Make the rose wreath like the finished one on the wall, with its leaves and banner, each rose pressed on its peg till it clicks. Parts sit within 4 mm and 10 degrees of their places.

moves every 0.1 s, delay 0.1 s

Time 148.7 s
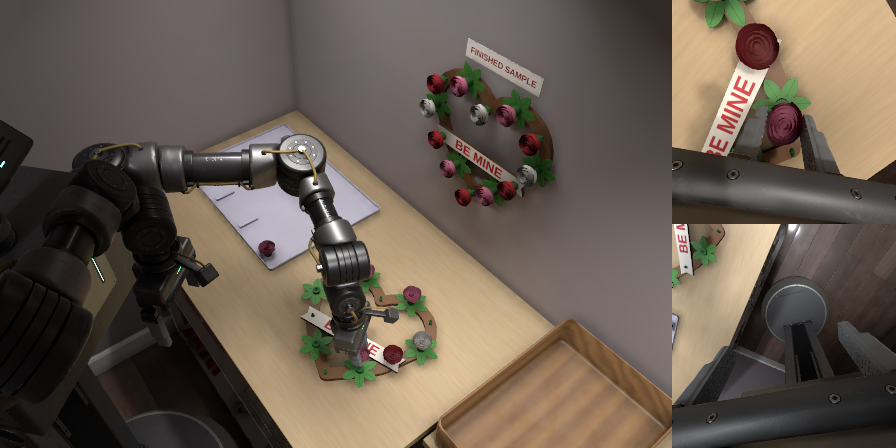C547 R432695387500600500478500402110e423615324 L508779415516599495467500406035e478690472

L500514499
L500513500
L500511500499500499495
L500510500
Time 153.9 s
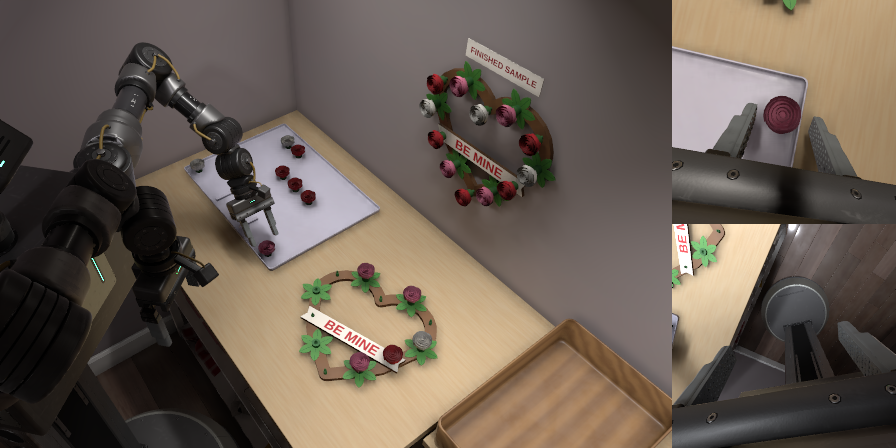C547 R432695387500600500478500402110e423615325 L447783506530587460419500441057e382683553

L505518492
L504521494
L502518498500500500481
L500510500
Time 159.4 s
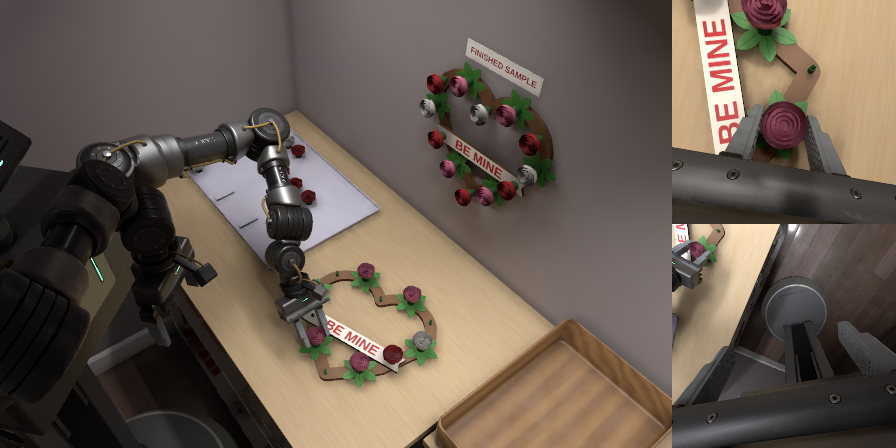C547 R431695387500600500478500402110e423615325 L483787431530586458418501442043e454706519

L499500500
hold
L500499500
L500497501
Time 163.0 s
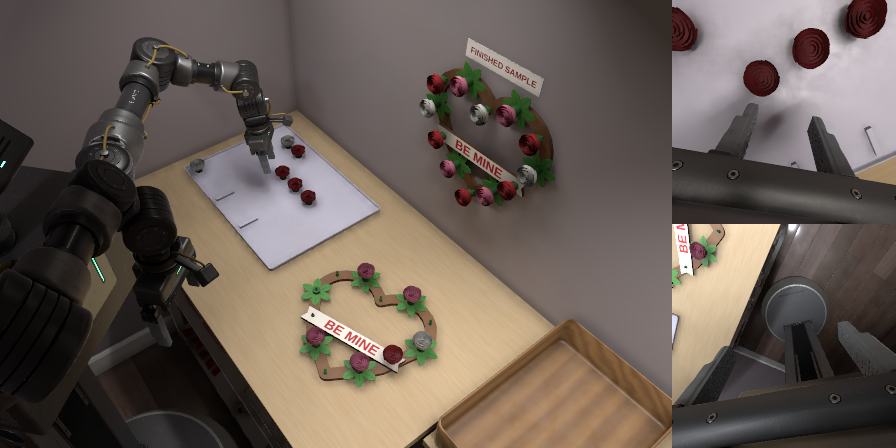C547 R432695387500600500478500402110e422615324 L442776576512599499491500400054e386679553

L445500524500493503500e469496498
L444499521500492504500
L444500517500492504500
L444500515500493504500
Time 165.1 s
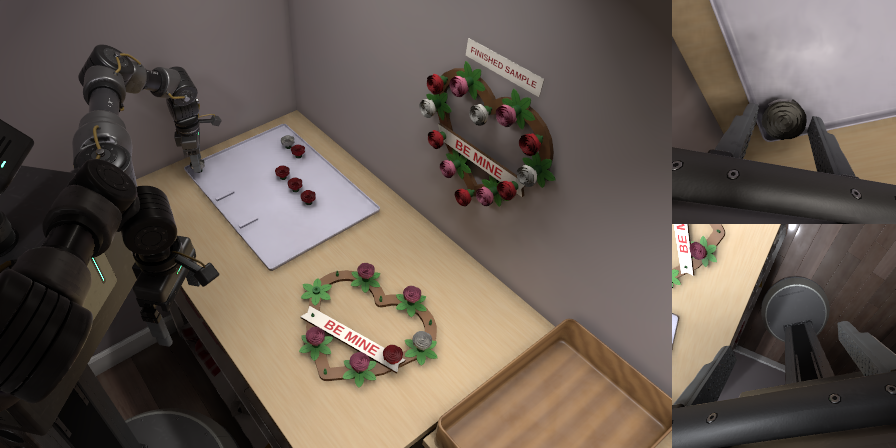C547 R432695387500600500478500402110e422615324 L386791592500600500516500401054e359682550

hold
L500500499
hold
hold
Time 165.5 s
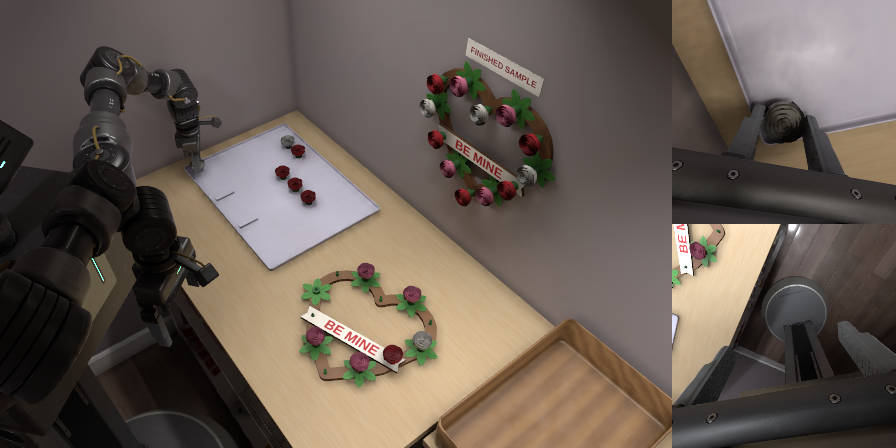C547 R432695387500600500478500402110e422615324 L386792592500600500516500401040e360683550

hold
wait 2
L500485500500500500497
L502471500
L514463501
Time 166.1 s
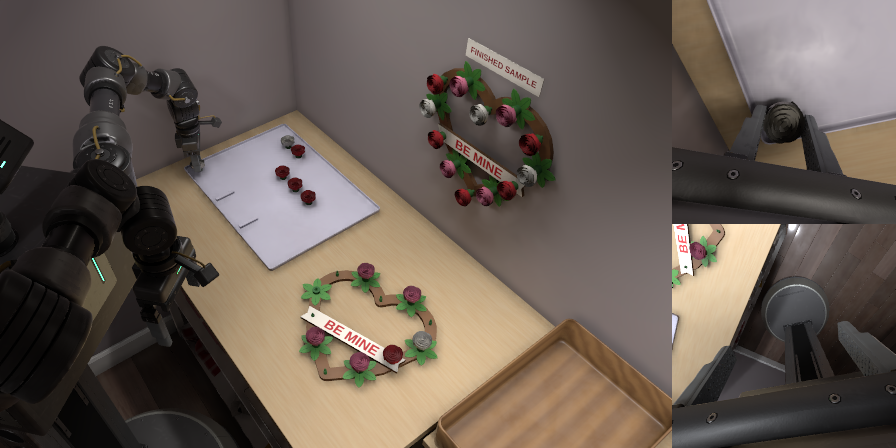C547 R432695387500600500478500402110e422615324 L386790592500600500516500401038e359682550

L530463501
L545472501500501500500
L554483500500502501500
L558492498
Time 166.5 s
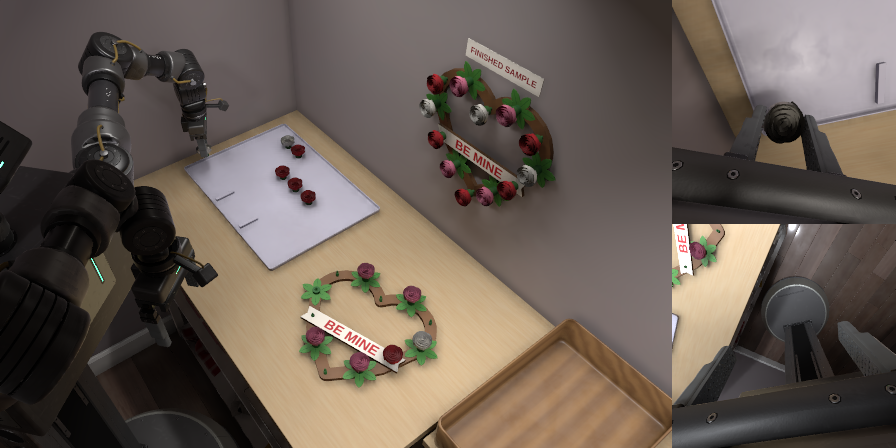C547 R431695387500600500478500402110e422615325 L396776593500600500516500401038e363674551

L558496495500501500500
L556498492500501500500
L556498489500502500497
L556499487500502500500
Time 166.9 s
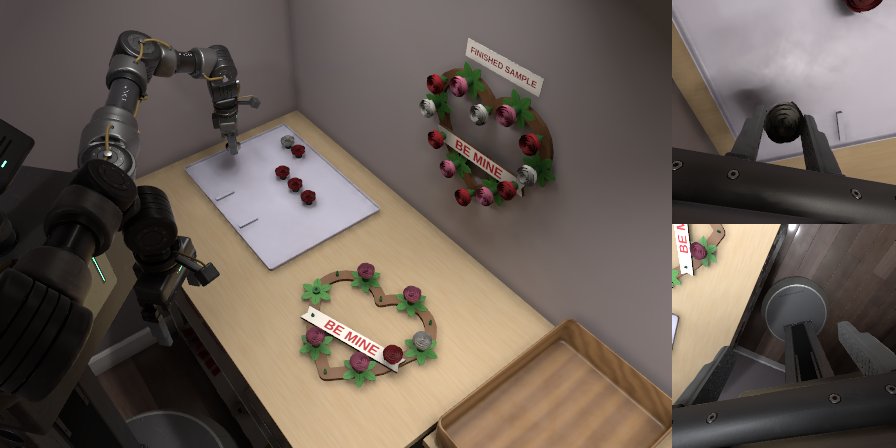C547 R432695387500600500478500402110e422615325 L419773591500600500514500401037e380675553

L556500484500502499500
L555501481
L553500478500502500500
L551499475
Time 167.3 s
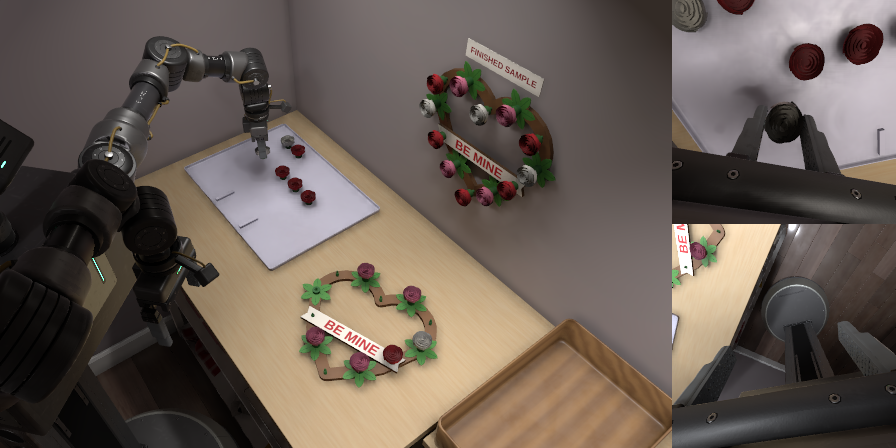C547 R432695387500600500478500402110e422615325 L442773584500600500511500401036e395679553

L550499471500502500497
L548500468500502500500
L546500465500502500500
L543500462500502500500
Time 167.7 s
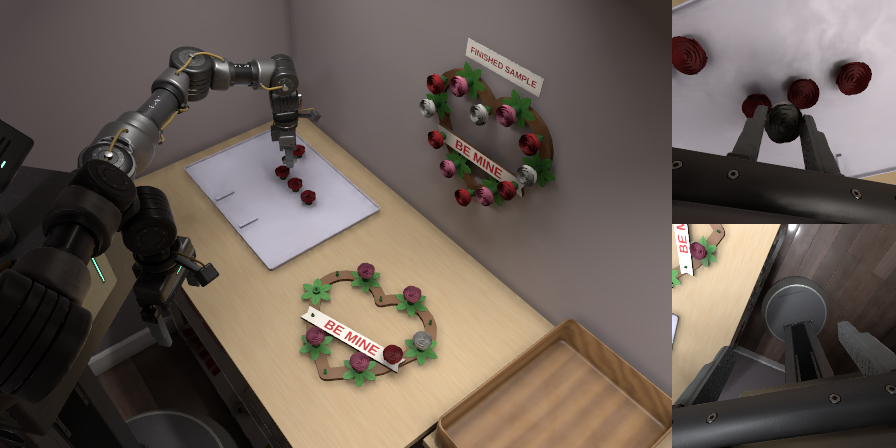C547 R432695387500600500478500402110e422615325 L463773573500600500508500400035e410684550

L540500459
L537500456500502500500e527504488
L534499453500502500500e526502487
L530499451500502500500e526501488
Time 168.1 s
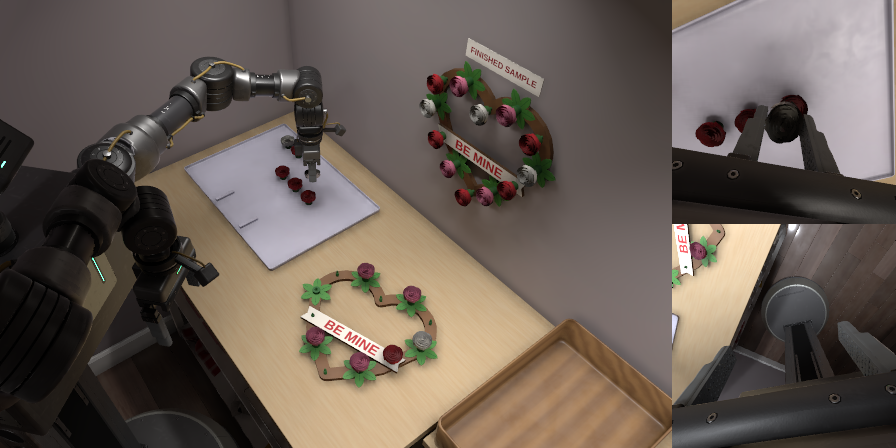C547 R432695387500600500478500402110e422615325 L479773556500600500506500400035e423688545

L525500448500502500500e524503488
L521500447500502500500e521502488
L517500446500502500500e522498487
L513500443500502500500e520494487
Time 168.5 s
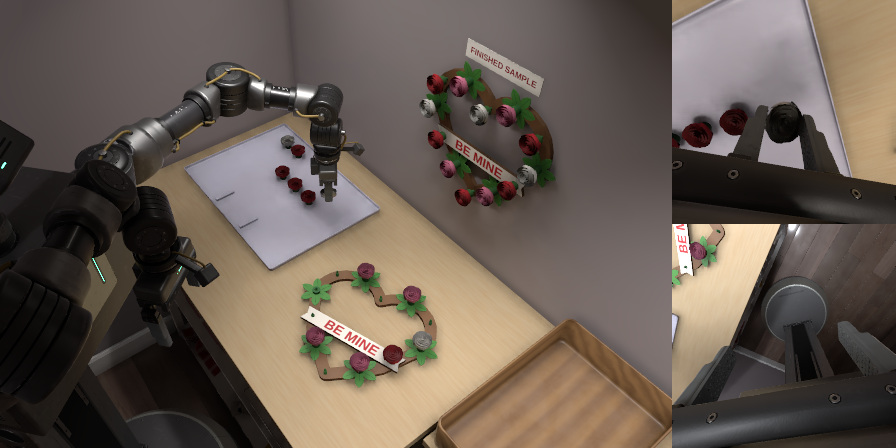C547 R432695387500600500478500402110e422615324 L490773536500600500503500400034e433689540

L508499442499502500500e520490487
L503499442499502500500e520492487
L499499443499502500500e520491486
L494501443500502500500e520494485
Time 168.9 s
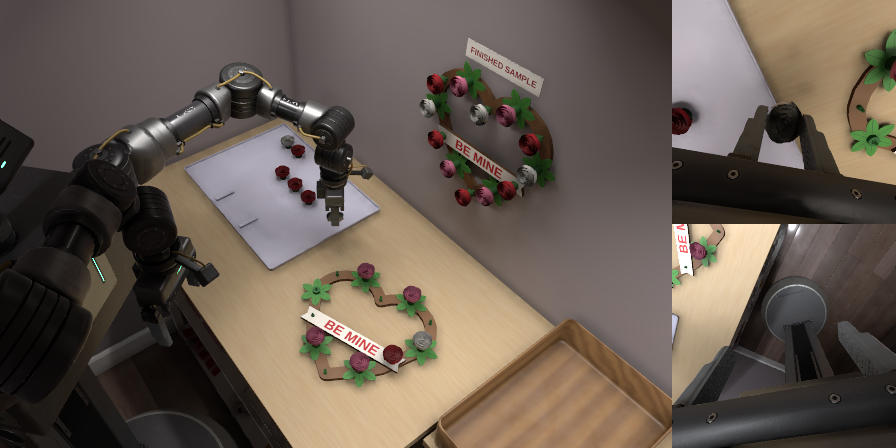C547 R432695387500600500478500402110e422615324 L494773512500600500500500400034e441686535

L490500443500503500500e519493484
L486501445e519495484
L482502447499502500500e518497484
L480505452e518501484
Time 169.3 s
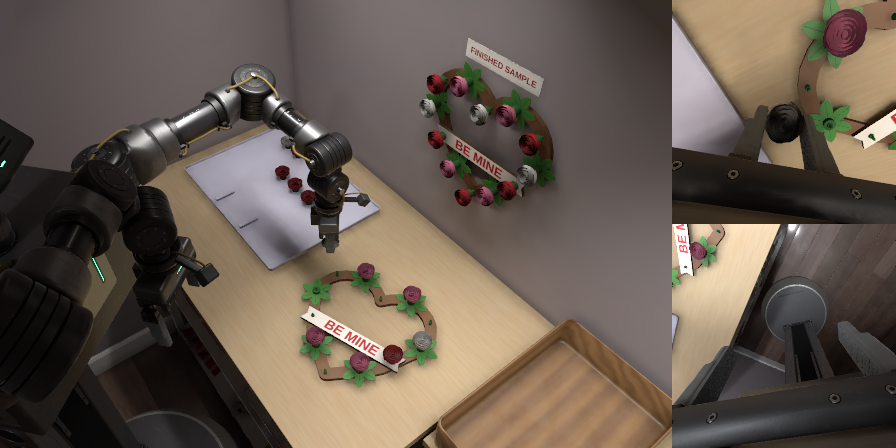C547 R432695387500600500478500402110e422615325 L490773490500600501497501400034e449683528

L481506459499502500500
L486509471
L491510483
L496507492
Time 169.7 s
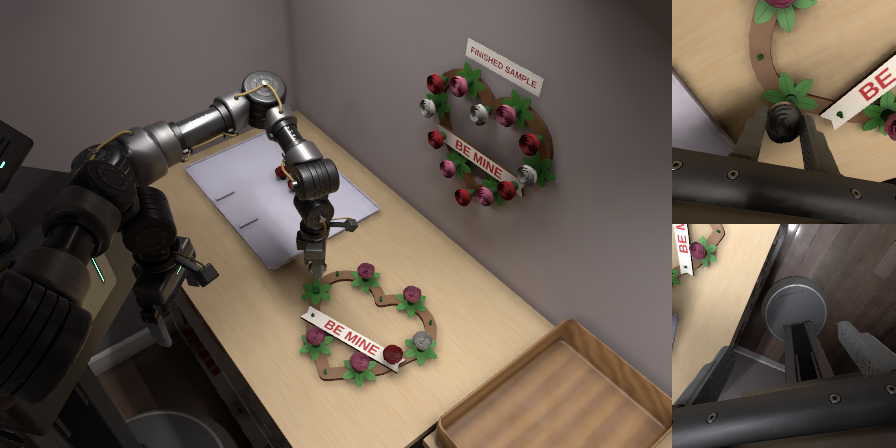C547 R432695387500600500478500402110e422615325 L483776473500600500495500400034e455684522

hold
hold
hold
L500506500500500500496
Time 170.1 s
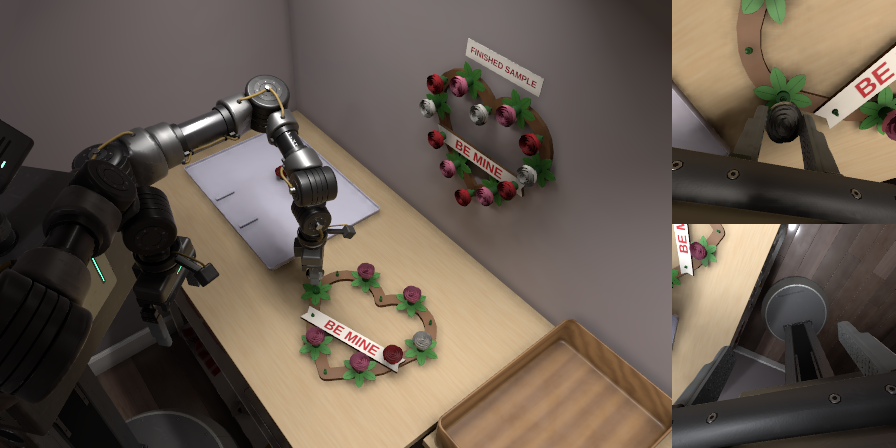C547 R432695387500600500478500402110e422615324 L482778471500600500495500400034e456685520

L500512500500500500509
L500515500
L500515501500500500490
L500513501
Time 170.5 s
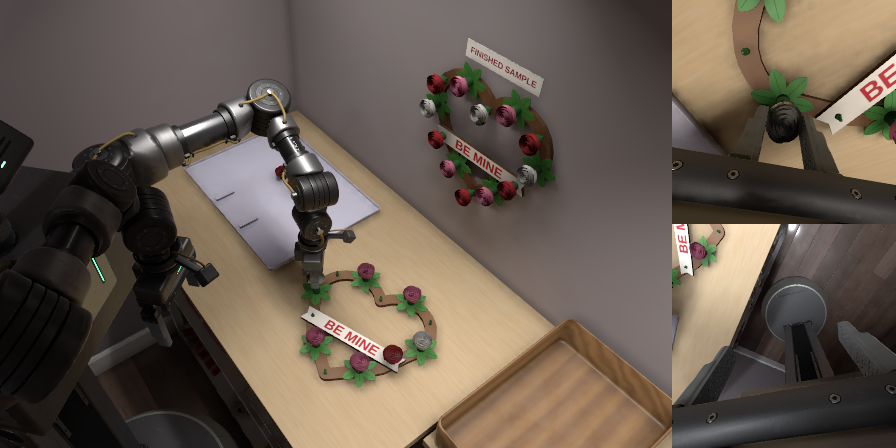C547 R432695387500600500478500402110e422615324 L482783471500600500495500400034e457688520

L500511500500500500505
L499509500
L500509500500500500505
L500510500501500500505
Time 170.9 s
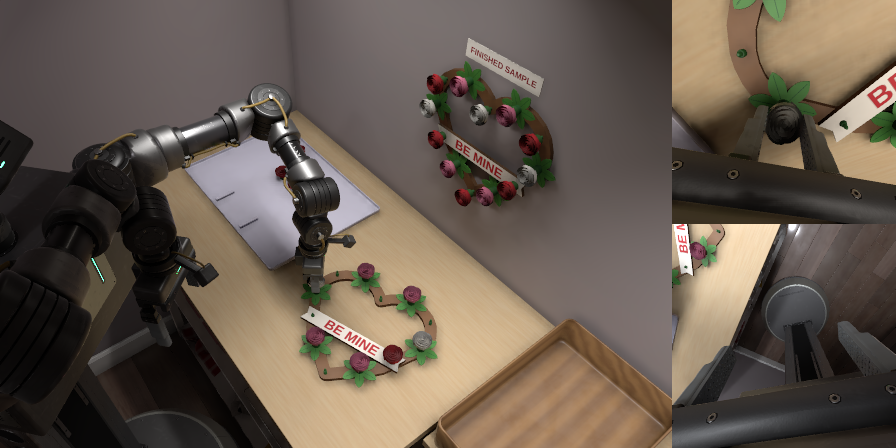C547 R432695387500600500478500402110e422615324 L481787471500600500495500400035e457690519

L500508500501500500505
L500507500500500500505
L500507500500500500505
L500507500500500501505
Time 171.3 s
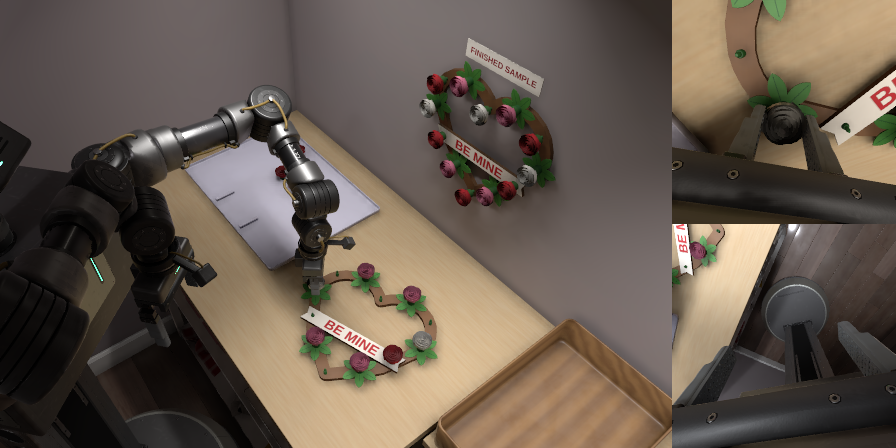C547 R431695387500600500478500402110e422615325 L482788471501600500495500400040e457691519

hold
L500507500500500500505
L500506500500500500500
L500506500
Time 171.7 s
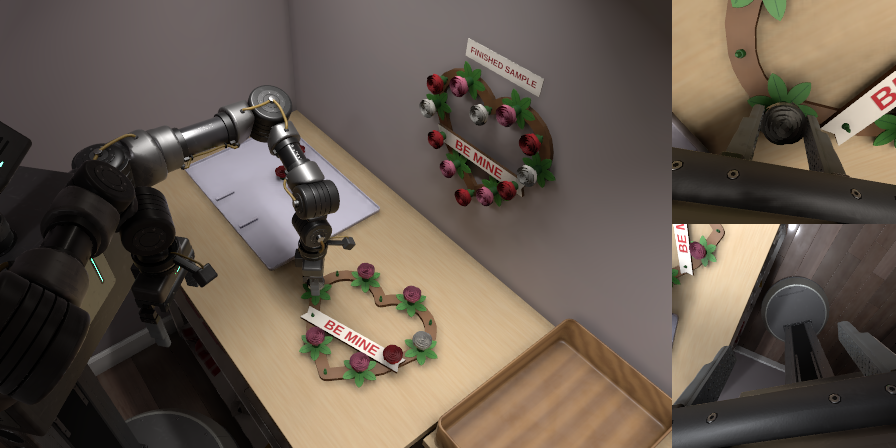C547 R431695387500600500478500402110e422615325 L482788471501600500495500400042e457691519

L500506500500500501505
hold
hold
L500503500
L500500500500500500511
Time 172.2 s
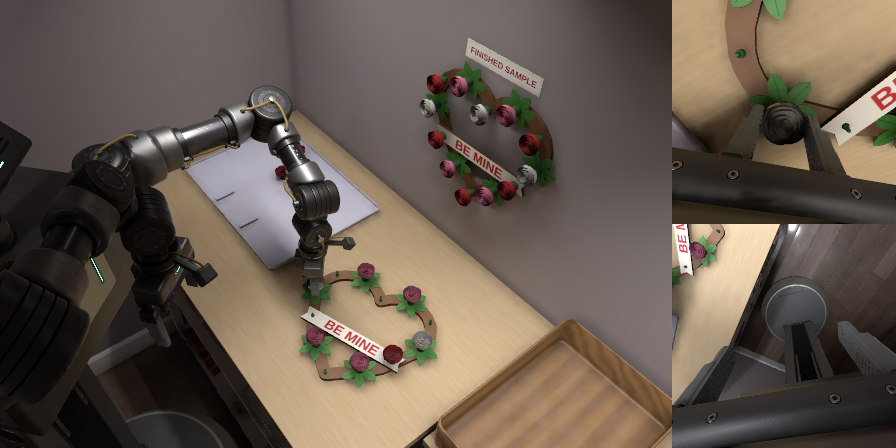C547 R431695387500600500478500402110e422615325 L481788471500600500495500400043e457691519

hold
L500496500
L500484501
L501472505
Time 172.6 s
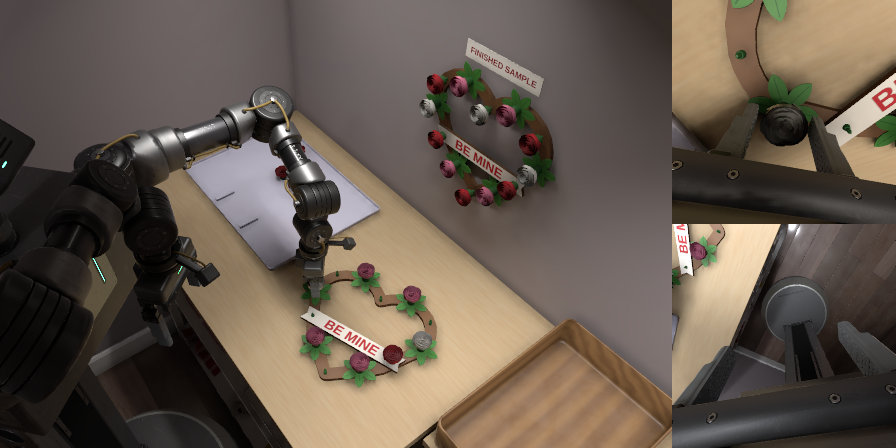C547 R432695387500600500478500402110e422615324 L482788471500600500495500400054e457691519

L507472522500500499500e487481516
L513480540500501498503
L515489553500501497500
L511496557500501497500
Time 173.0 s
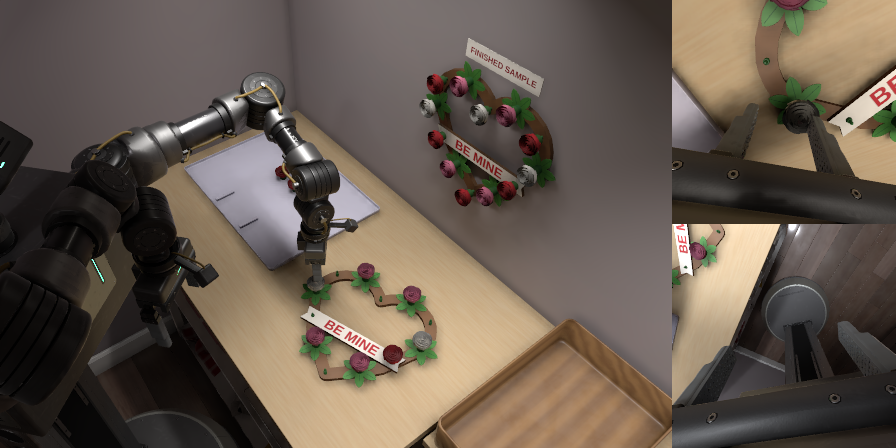C547 R432695387500600500478500402110e422615324 L484778479502600500494500400054e452685525

L507499558500501497500
L504499557500501497500
L499499557500501497500
L495500557500501497500
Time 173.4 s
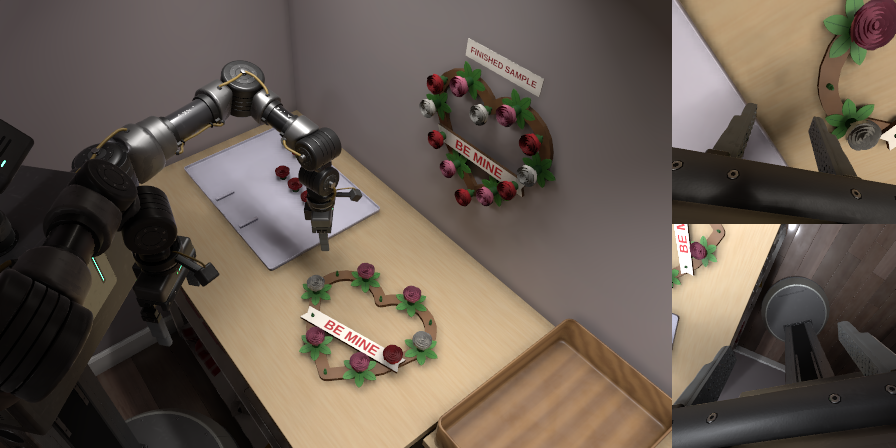C547 R432695387500600500478500402110e422615324 L488777503505600499493500400057e439685536

L491500558500500497500
L488500557500500497500
L485500555500501497500
L482500553500501497500
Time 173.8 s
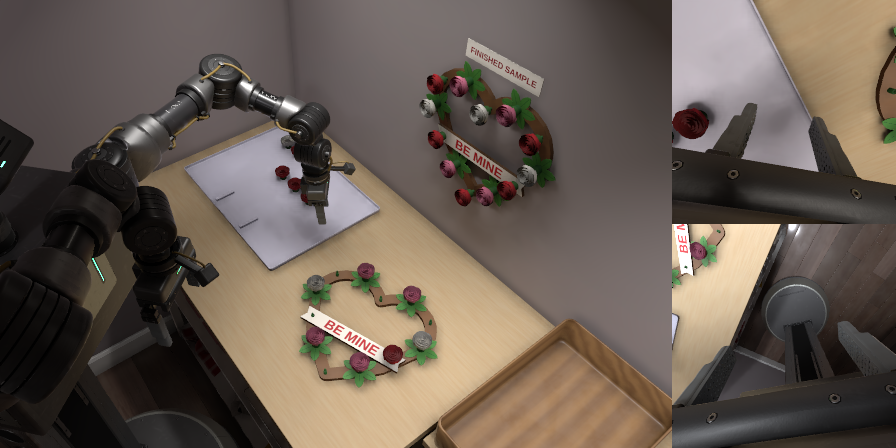C547 R432695387500600500478500402110e422615324 L485777526509600499492499400057e425685544

L478499553500501497500
L476500552501500497500
L472502551501500497500
L471504548500500497500
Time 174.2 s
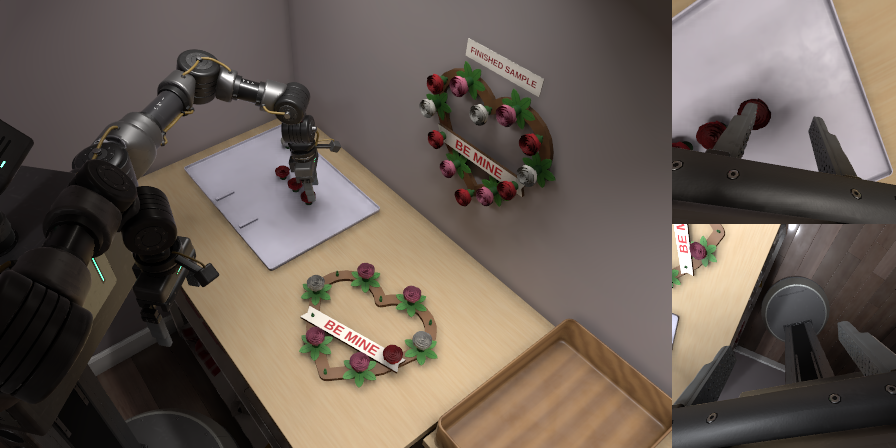C547 R432695387500600500478500402110e423615324 L477777548513599498491500400057e411685550

Re500500501 L472507541500501498500e473503506
L475510534500501498500
L483513522
L489514513
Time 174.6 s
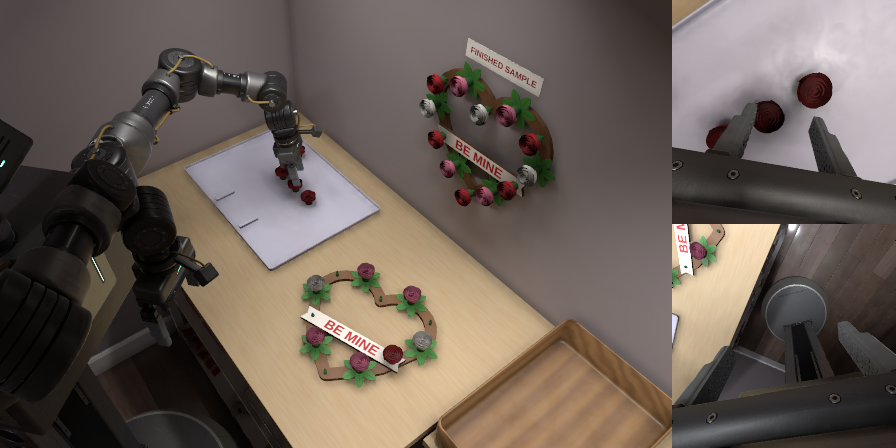C547 R432695387500600500478500402110e423615324 L466779565517599498490500401057e400686552

L496509505
hold
hold
hold
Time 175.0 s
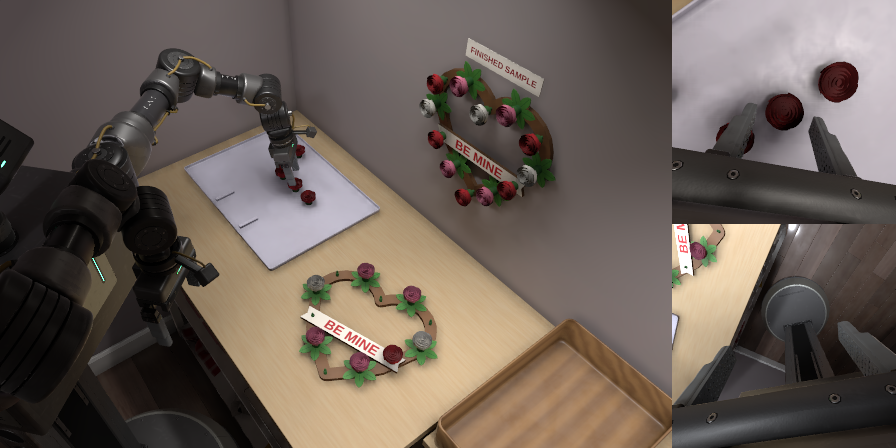C547 R432695387500600500478500402110e422615324 L463783569517598498490500401057e399686552

hold
hold
L501510499
L502519499
L501521499
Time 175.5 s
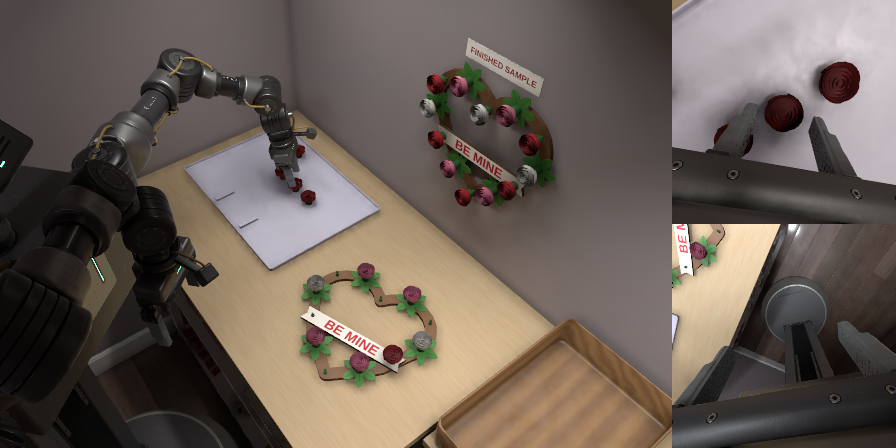C547 R432695387500600500478500402110e423615324 L463786568517599498490500401057e400686552

L500516500500500500481
L500509500
L500504500
hold
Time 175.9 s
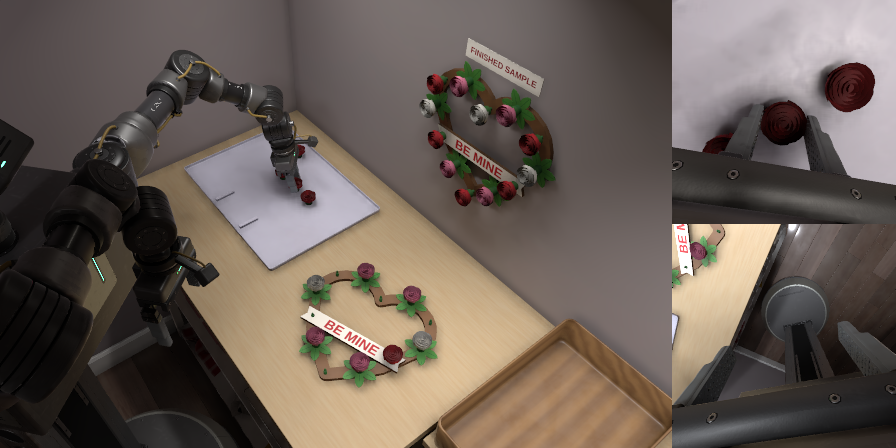C547 R432695387500600500478500402110e423615324 L464791568517598498489500401043e404687551

hold
hold
hold
hold
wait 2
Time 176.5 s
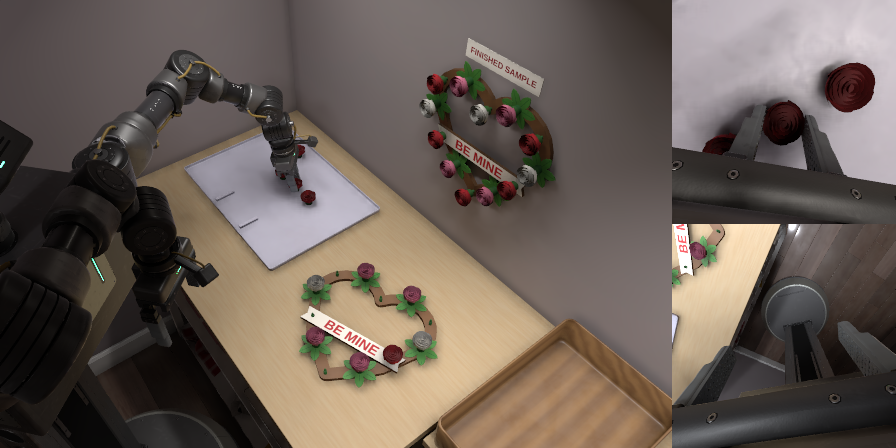C547 R432695387500600500478500402110e423615324 L464791568517598498490500401039e404687551

L500487500500500500497
L502472498
L511462490500501500500
L522462480500502500500
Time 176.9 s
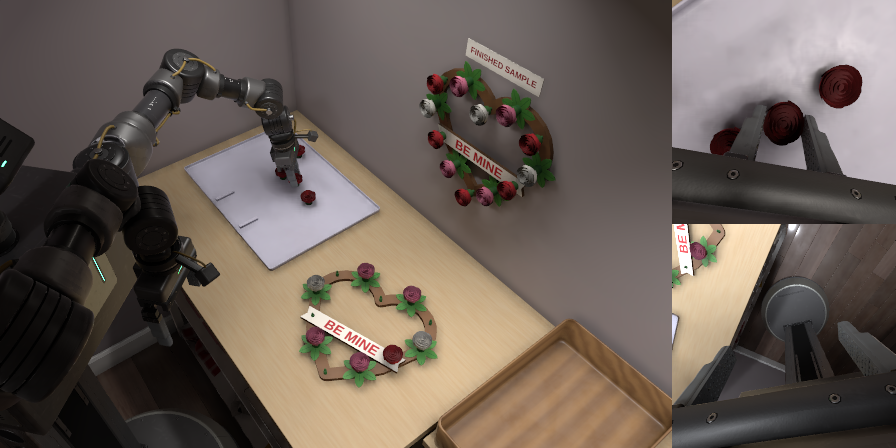C547 R432695387500600500478500402110e423615324 L464785568517598498490500401038e401686552

L532471470500504500500
L538482464500505500497
L540491459500505501500
L538496457500505501500
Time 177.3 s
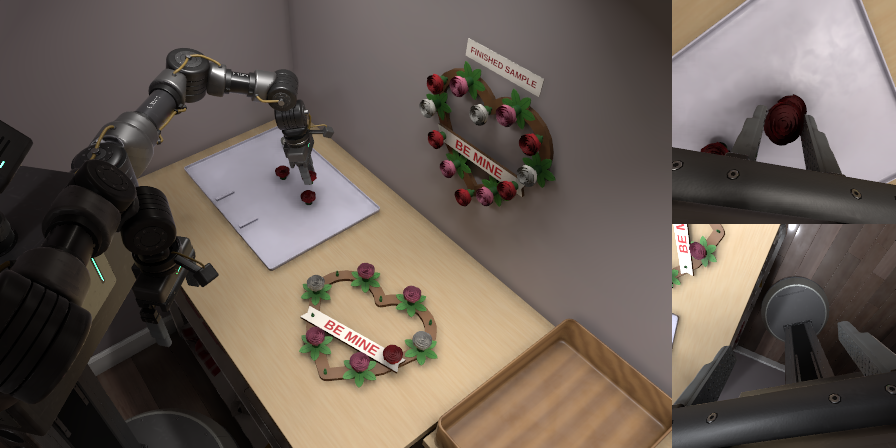C547 R432695387500600500478500402110e422615325 L477774555518598497484500401037e407685551

L535498454500505500500
L532499453500505499500
L529499449500506500497e533497486
L526500448500506500500e533496485
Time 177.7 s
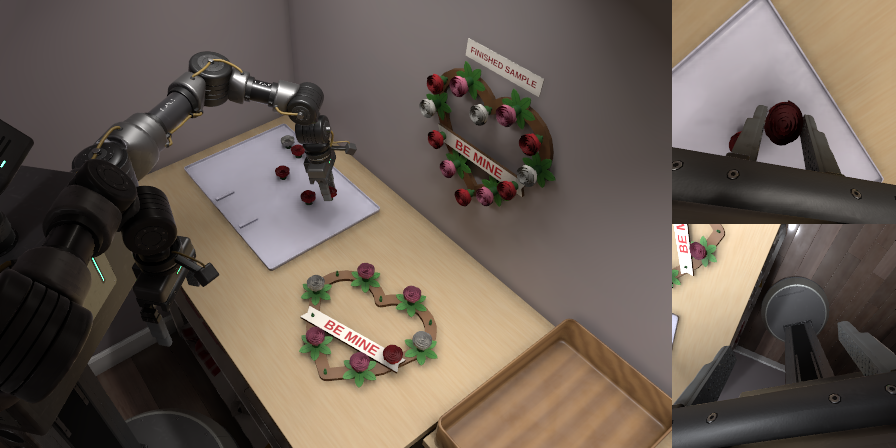C547 R432695387500600500478500402110e423615325 L491773537517598496477500403036e421685546

L523499446500506500500e532496484
L519500445500506500500e530498483
L514500444500506500500e528498482
L509500444499506500500
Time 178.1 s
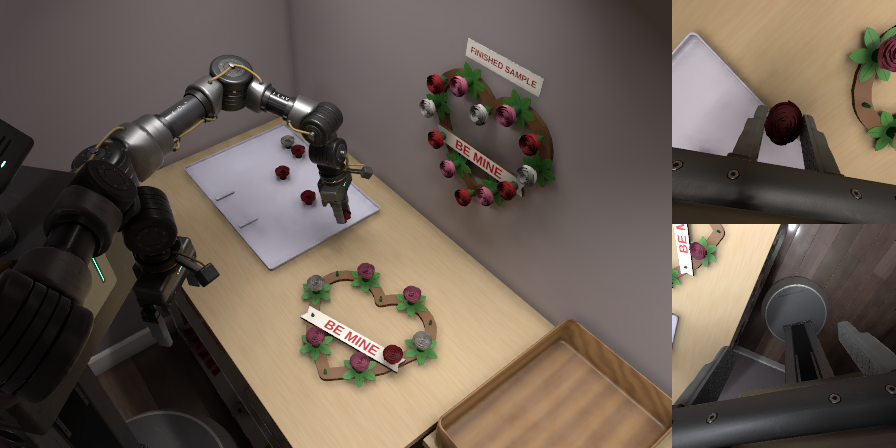C547 R432695387500600500478500402110e423615325 L500773515516599495469500405035e434684539

L504499442499507500500
L500500442500507500500
L495500442500507500500
L490500443500507500500e522499481
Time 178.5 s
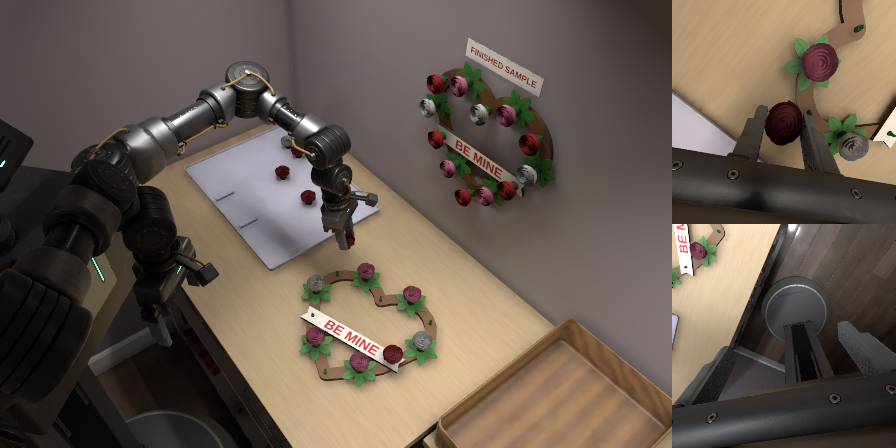C547 R432695387500600500478500402110e423615325 L501773491516599494460500408035e444684532

L484499444499507500500e521498481
L479499446499507500500
L474501449500507500500
L470502452500507500500
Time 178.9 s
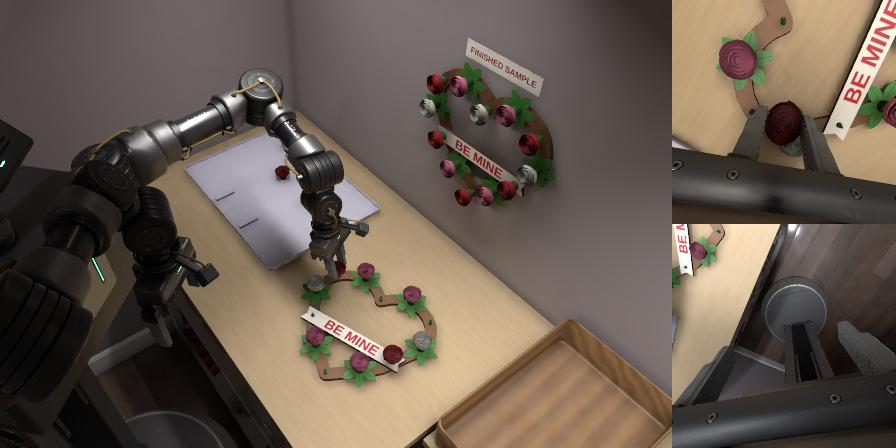C547 R432695387500600500478500402110e423615325 L494773469515598492451500413035e453683524

L470504459500506500500
L471507466499505501500e514505482
L478510477499504501500e510505487
L487511487
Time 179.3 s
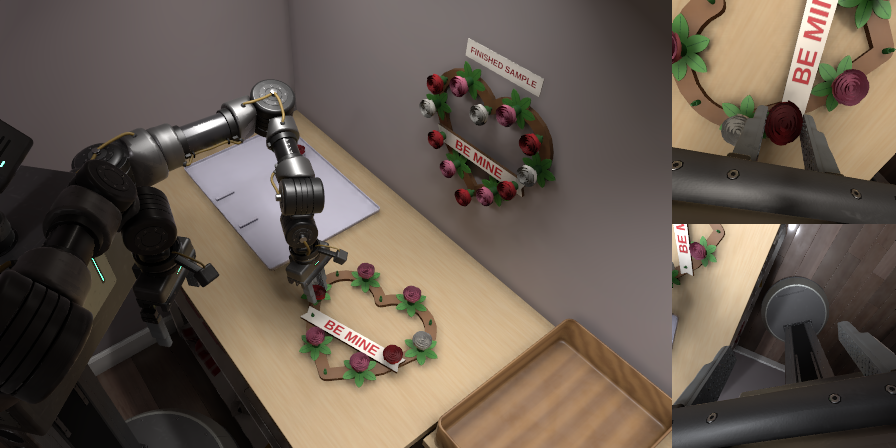C547 R432695387500600500478500402110e423615325 L482775453514598490445500417035e460685516

L494508495500501500500
hold
hold
hold
L500505500
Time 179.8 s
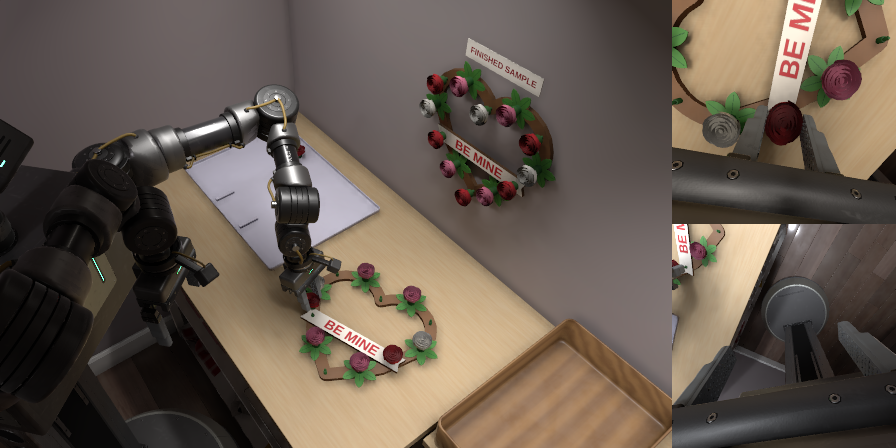C547 R432695387500600500478500402110e423615325 L480778451514598490443500418035e461687514

L500510500
L500514501
L500515501
L500514500
